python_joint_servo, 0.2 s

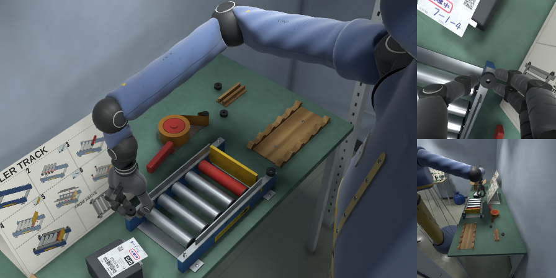R joints 67 38 -86 98 -83 -20 161, 715 -196 93, 0 -1 -100, 97 -23 0, 27, tips 0 -26 176, 15 24 178, -15 23 178. Torso joints 891. Base. Camera 296 779 1460, 14 -68 -72, -98 -20 1
arm.servo_j([1.170, 0.669, -1.499, 1.712, -1.440, -0.344, 2.812])
arm.gripper.move(0.027)
arm.move_thumb(0.000, -0.026, 0.176)
arm.move_index(0.015, 0.024, 0.178)
arm.move_middle(-0.015, 0.023, 0.178)
torso.move(0.891)
base.move(0.000, 0.000, 0.000)

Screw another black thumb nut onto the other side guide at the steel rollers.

arm.servo_j([1.183, 0.672, -1.516, 1.717, -1.429, -0.336, 2.519])
arm.move_middle(-0.015, 0.024, 0.177)
